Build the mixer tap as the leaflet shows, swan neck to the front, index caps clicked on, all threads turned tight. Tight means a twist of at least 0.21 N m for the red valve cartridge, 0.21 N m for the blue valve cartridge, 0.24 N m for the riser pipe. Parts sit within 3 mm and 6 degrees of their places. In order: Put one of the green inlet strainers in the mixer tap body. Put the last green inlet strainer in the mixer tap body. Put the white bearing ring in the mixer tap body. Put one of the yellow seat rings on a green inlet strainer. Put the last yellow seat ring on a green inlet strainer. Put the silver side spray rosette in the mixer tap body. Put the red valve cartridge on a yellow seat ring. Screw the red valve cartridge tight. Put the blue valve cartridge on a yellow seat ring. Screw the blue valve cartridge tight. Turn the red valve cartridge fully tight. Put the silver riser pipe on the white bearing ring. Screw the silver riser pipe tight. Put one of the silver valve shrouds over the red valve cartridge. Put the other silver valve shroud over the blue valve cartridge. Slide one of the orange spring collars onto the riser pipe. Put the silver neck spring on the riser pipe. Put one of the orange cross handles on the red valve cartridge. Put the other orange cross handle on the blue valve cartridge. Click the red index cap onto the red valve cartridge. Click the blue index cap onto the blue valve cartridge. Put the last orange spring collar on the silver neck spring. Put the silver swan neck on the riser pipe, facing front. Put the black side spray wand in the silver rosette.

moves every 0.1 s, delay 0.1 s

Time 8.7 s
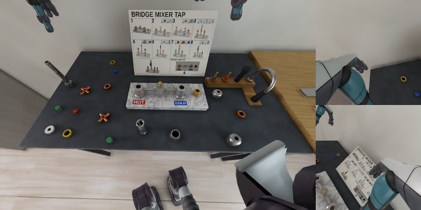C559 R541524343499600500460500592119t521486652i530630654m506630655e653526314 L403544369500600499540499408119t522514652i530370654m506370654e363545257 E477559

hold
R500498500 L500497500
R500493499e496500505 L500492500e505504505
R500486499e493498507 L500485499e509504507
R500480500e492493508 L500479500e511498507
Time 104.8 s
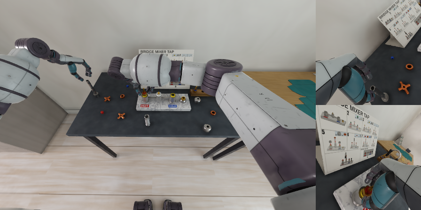C551 R478628380500600500590500544039t521528653i534587655m509588654e562563334 L380610395500600499464499407034t521469653i534415655m509415654e353584264 E501552

R500503501500477500500t500497500m500503500e518484502
R500501500500459500500
R501499500500450501500e546477498
R501499499499448501500
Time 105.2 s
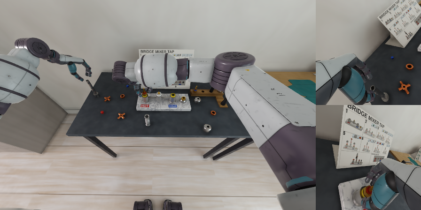C551 R478629380501600500565499576045t521525653i534590655m509590655e569557334 L380610395500600499464499407034t521469653i534415655m509415654e353584264 E501552

R501499500499447501500e552481492
R501500500500447501500e552484489
R501500500500448502500e549486487
R501499500499449502500
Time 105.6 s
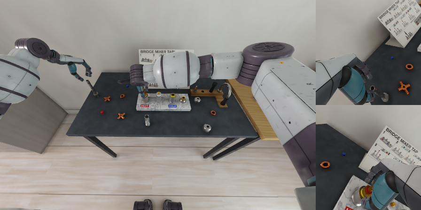C551 R478629380502600500494500600045t521525653i534590655m509591655e588548332 L380610395500600499464499407034t521469653i534415655m509415654e353584264 E501552

R501500499499454502500e534489489
R500500500499459502500e522480493
R500500500499463502500e512476496
R500498502499469502500
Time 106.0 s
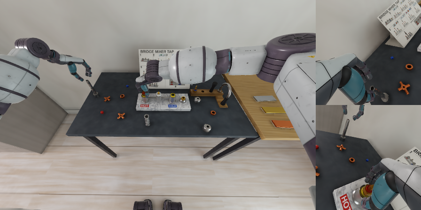C551 R478629379502600501435501576045t521525653i534590655m509591655e600541329 L380610395500600499464499407034t521469653i534415655m509415654e353584264 E501552

R500499501498473502500
R500500501498475501500
R500499501499475501500
R499499501500475502500e502522499
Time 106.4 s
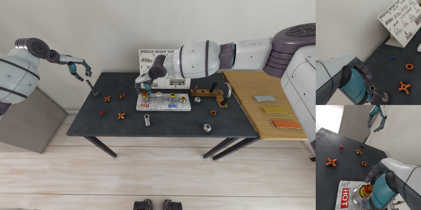C551 R478629379501600500410501544045t521525653i534590655m509591655e602536328 L380610395500600499464499407034t521469653i534415655m509415654e353584264 E501552

R499500500499475501500e503540497
R500501500499475500500e499550497
R500501500499473500500e492553497
R500500500499467500500e481554498
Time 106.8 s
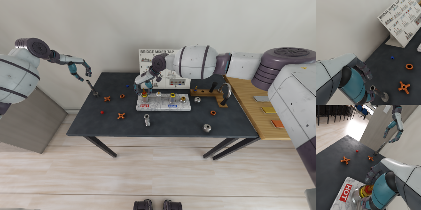C551 R478628380500600501400500509045t521525653i534590655m509591655e602550327 L380610395500600499464499407034t521469653i534415655m509415654e353584264 E501552

R500500500499461500500
R500501500499456500500
R499500501499451499500
R498501500499449499500e439497516
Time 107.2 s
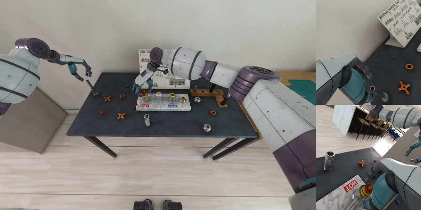C551 R479629380499600501413499451045t521525653i534590655m509591655e591566328 L380610395500600499464499407034t521469653i534415655m509415654e353584264 E501552

R498500500499448498500t500502500i500499500m500499500
R499499500500448498500
R499499500500449498500t501507499i499497499m500497499e439485509
R499498500500463497500t500502500i500498500m500498500
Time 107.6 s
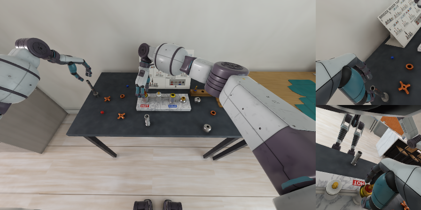C551 R479629379498600500461499408043t521526653i534590655m509590654e567565333 L380610395500600499464499407034t521469653i534415655m509415654e353584264 E501552

R499498501500484497500t500504500i500496500m500495500
hold
Rt500503500i500496500m500495500
Rt500503500i500495500m500495500
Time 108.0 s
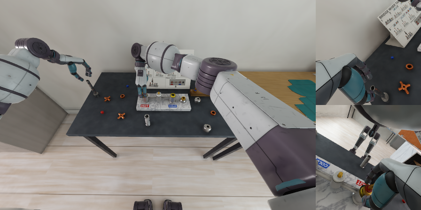C551 R478629380499600500493500400034t521531653i534585654m509585654e556561334 L380610395500600499464499407034t521469653i534415655m509415654e353584264 E501552

Rt500503500m500495500
Rt500503500i500495500m499500500
Rt500504500i500501500m500501500
hold
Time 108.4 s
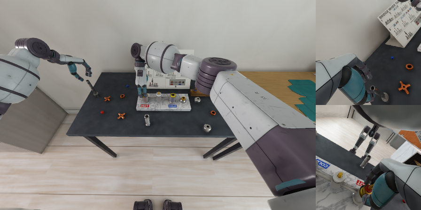C551 R478629380500600500493500400028t522534653i534582655m509582655e556561334 L380610395500600499464499407034t521469653i534415655m509415654e353584264 E501552

Rt500504500
R500500500500499500500t500506499i499494499m500496499
Rt502516495i499489497m499490496
Rt502520494i498487497m499488496
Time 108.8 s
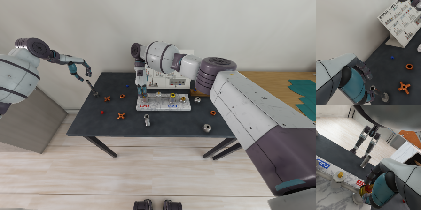C551 R478629380500600500494500400025t522537653i534582655m509582654e556561334 L380610395500600499464499407034t521469653i534415655m509415654e353584264 E501552

R500500500500501500500m500491497
R501500500500515500500t502520494i498488497m500492498
R501500500501535500500t502521493e538508497
R501500499501548500500t503523492i498487496m500492497
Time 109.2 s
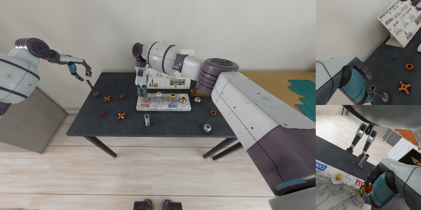C551 R478629380500600500486500401021t521538653i534581654m509578653e558562334 L380610395500600499464499407034t521469653i534415655m509415654e353584264 E501552

R501501499500552501500t504526491i498485496m500491496e561510490
R500501499500553502500t505529489i498484495m500490495
R500500499500553501500m499490496e562504485
R500500499501549502500
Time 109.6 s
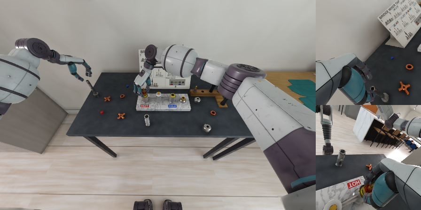C551 R478629380502600500418501443020t520538652i535580654m509578653e581565331 L380610395500600499464499407034t521469653i534415655m509415654e353584264 E501552

R500500499501544502500e546487488
R499500499501540502500
R499500500501535502500e526480494
R498500500501531501500
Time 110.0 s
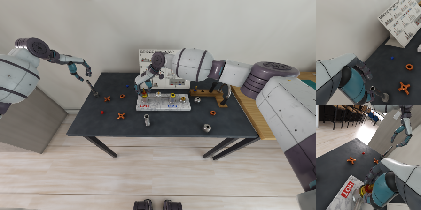C551 R479629380501600500400501503019t519538652i535579654m508576653e599561327 L380610395500600499464499407034t521469653i534415655m509415654e353584264 E501552

R498500500501529501500e513479498
R498500500501529501500t507529489m500492497e508477500
R498500500501529500500
R498500501501529500500
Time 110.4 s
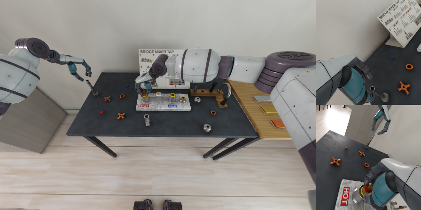C551 R479629379500600499410500544019t520538652i535579654m508576653e605552326 L380610395500600499464499407034t521469653i534415655m509415654e353584264 E501552

R498500501501530500500
R498500501501534500500
R498500501501538499500e485510505
R497499502501542499500
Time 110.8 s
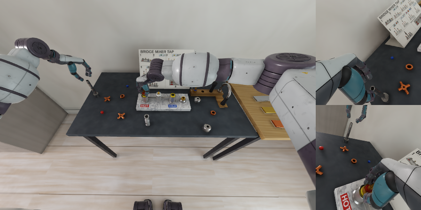C551 R479629379499600499440501580019t520538652i535579654m508576653e605553326 L380610395500600499464499407034t521469653i534415655m509415654e353584264 E501552

R497499502501547499500e467513511
R498499502502551499500
R498499503502552498500e451513513
R498499503501552498500t508530489i496484495m500493497
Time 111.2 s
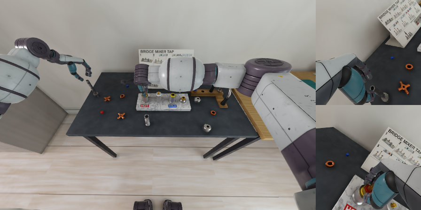C551 R479629379498600499496501600019t520538652i535579654m508576653e594559329 L380610395500600499464499407034t521469653i534415655m509415654e353584264 E501552

R498499503500553498500e443515509
R498499503500553498500e443497511
R499499503500552497500e443473513
R499498503500542497500t505517495i499491497m501496498e453468510
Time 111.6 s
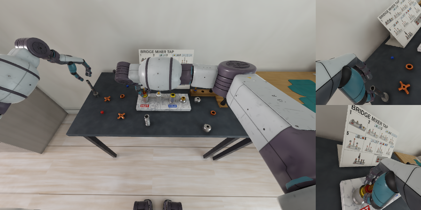C551 R478629379498600500573502569020t519538652i533579654m508576653e573563333 L380610395500600499464499407034t521469653i534415655m509415654e353584264 E501552

R500498503500523498500t500502500i500499500m500499500
Rt500499500i500501500m500501500
R501498503500501499500t501499500
Rt502500500i500501500
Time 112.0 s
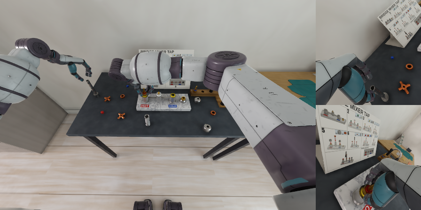C551 R478629379499600500590501544023t518535653i534580655m508578653e562556335 L380610395500600499464499407034t521469653i534415655m509415654e353584264 E501552

Rt502501500i500502500m500501500
Rt502498500i500505500m500504500
Rt503493500i500507500m501510500
Rt504492500m501511501
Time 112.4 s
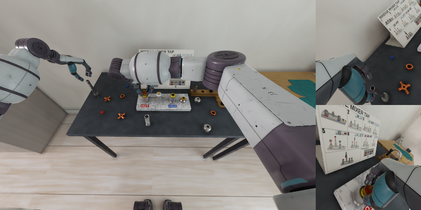C551 R478629380500600500590500544027t518534653i534582654m508579653e561556335 L380610395500600499464499407034t521469653i534415655m509415654e353584264 E501552

Rt503495500m501507501
Rt501499500m501501501
hold
Rt499501500
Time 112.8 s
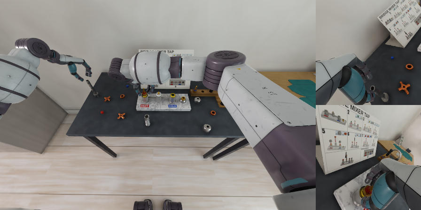C551 R478629380500600500590500544041t522527653i534588654m509589654e561556335 L380610395500600499464499407034t521469653i534415655m509415654e353584264 E501552

hold
hold
R500500500500479500500t500498500i500503500m500503500e516486501
R500500500500458500500
R502499500500449500500e545475498
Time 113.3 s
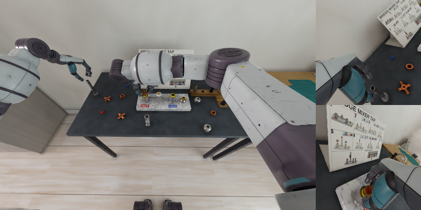C551 R478629380500600500579500561042t521527653i534589655m509589655e563554335 L380610395500600499464499407034t521469653i534415655m509415654e353584264 E501552

R502500499499448501500
R501500500499448501500e551481492
R500500500499448501500
R500499500499447502500e548485488
